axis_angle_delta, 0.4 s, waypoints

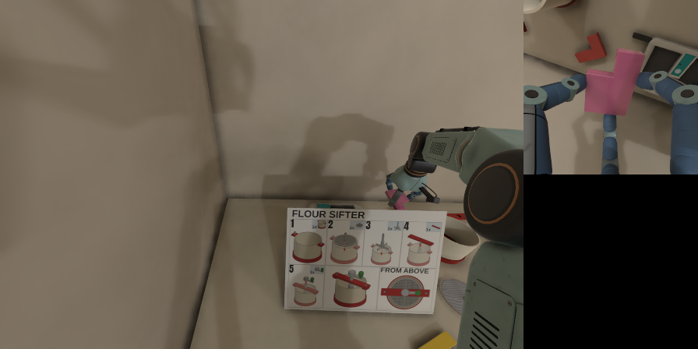R 558 -289 167, 27 -21 -94, 32 94 -12, 60, tips 0 -38 146, 36 19 147, -31 16 146. Base. Camera 63 210 628, 80 0 -60, 0 -100 0

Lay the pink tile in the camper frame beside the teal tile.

position: 2.7 9.7 -4.3; rotation: 0.86 -0.46 0.22 4.9; gripper: 4.5; thumb: 0.0 0.8 -0.2; index: -0.9 -0.8 -0.2; middle: 0.3 -0.1 -0.1
base: 0.0 0.0 0.0
